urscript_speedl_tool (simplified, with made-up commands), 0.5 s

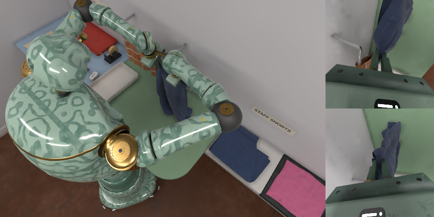R 82 736 587, 20 93 32, -61 37 -70, 12. L -19 727 679, 29 92 25, -60 38 -70, 9. Base. Camera 1129, 0 86 51, 100 1 0

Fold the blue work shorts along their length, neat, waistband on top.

right: speedl(in_tool([-0.009, 0.008, -0.002, -0.01, 0.00, 0.00]), a=5)
right: rq_move(240)
left: speedl(in_tool([-0.010, 0.007, -0.002, -0.01, 0.00, 0.00]), a=5)
left: rq_move(242)
set_base([0.000, 0.000, 0.000])
